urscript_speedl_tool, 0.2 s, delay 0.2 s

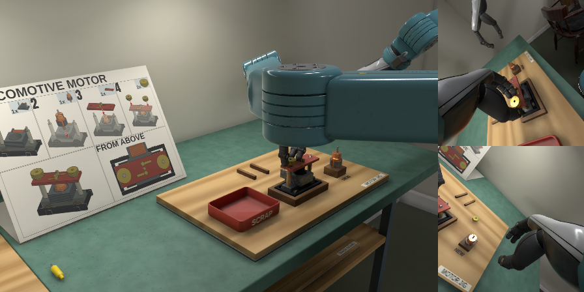R 356 301 1033, 0 100 0, -69 0 72, 41, tips 15 19 124, 24 75 125, 7 75 125. L 158 355 859, 0 100 0, -58 0 -82, 33, tips 15 -23 124, 24 -71 125, 7 -71 125. Base. Camera 472, 0 36 93, 100 -1 0

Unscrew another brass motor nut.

speedl(in_tool([0.000, 0.000, 0.000, 0.00, 0.00, 0.00]), a=5) # right
rq_move(146) # right
set_thumb([0.000, 0.000, 0.000]) # right
set_index([0.000, 0.000, 0.000]) # right
set_middle([0.000, 0.000, 0.000]) # right
speedl(in_tool([0.004, -0.002, 0.008, 0.03, 0.00, 1.46]), a=5) # left
rq_move(191) # left
set_thumb([-0.001, -0.029, 0.000]) # left
set_index([0.000, 0.020, 0.000]) # left
set_middle([0.000, 0.026, 0.000]) # left
set_base([0.000, 0.000, 0.00])
